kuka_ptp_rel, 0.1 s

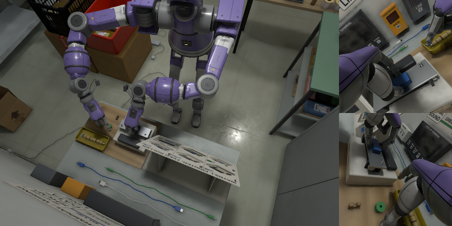R joints 114 74 -110 91 127 -32 -54, 520 -334 92, 10 10 -99, 71 69 14, 72, tips 15 -12 123, 15 106 124, 6 44 74, -10 40 66. L joints 98 -3 -88 82 32 -80 78, 528 -173 106, 7 -1 -100, -98 18 -7, 18, tips 15 -29 124, 24 -62 125, 5 -62 125, -10 -43 55. Torso joints 431. Base. Camera 887 151 1086, -43 -15 -89, -22 97 -6

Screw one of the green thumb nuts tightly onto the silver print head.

R: PTP_REL {A1 -0.12, A2 -0.05, A3 0.15, A4 -0.14, A5 0.25, A6 -0.22, A7 -0.43}
R: GRIP(62.6)
R: SET_thumb({thumb_x 0.0, thumb_y 4.6, thumb_z 0.5})
R: SET_index({index_x 0.0, index_y -8.0, index_z 1.0})
L: GRIP(3.7)
L: SET_thumb({thumb_x -1.5, thumb_y 11.0, thumb_z 4.5})
L: SET_index({index_x 1.0, index_y -5.9, index_z 2.4})
L: SET_middle({middle_x 0.1, middle_y -5.5, middle_z 2.6})
